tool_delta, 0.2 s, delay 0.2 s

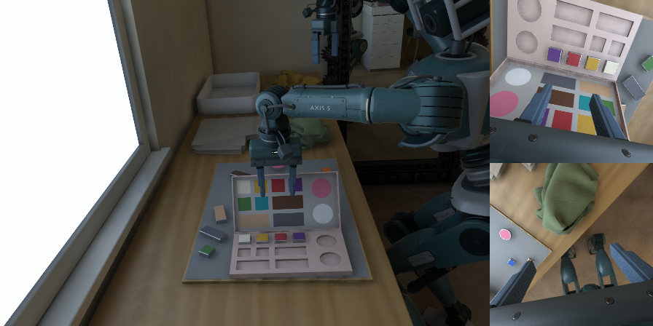R 244 293 1328, 0 100 0, 64 0 77, 110. L 37 469 787, 0 100 -1, -100 0 5, 56. Base. Camera 605, -4 45 89, 100 8 0

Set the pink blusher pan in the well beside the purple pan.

R500500500 L418500460501500500504 B500500500
